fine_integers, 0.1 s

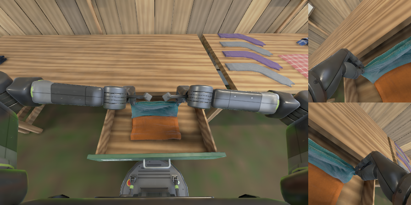R 461 -131 812, 6 0 -100, 100 1 6, 0, tips 16 40 125, 22 52 126, 2 48 125, -13 47 122, -28 49 109. L 460 110 812, 6 0 -100, -100 -2 -6, 0, tips 15 -35 125, 21 -51 126, 2 -50 126, -12 -47 122, -28 -49 109. Base. Head 0 47. Camera 146 0 1263, 56 0 -83, 0 -100 0
46099,-13128,81229,21848,21988,566,0,1571,3954,12466,2228,5217,12625,202,4817,12476,-1278,4695,12164,-2754,4870,10932,45971,11048,81229,-22061,21730,-627,0,1540,-3536,12517,2127,-5065,12576,229,-5004,12644,-1237,-4687,12184,-2756,-4867,10933,0,0,0,-13,8218

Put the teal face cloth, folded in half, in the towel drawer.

44172,-13138,80834,21824,21937,643,0,2047,8081,10093,1780,2586,11285,481,3920,11951,-1278,4769,12164,-2758,4940,10930,44031,11040,80737,-22071,21725,-608,0,2130,-7853,10210,1828,-2617,11357,545,-3656,11878,-1238,-4768,12186,-2724,-4879,10928,1,3,-1,6,8214
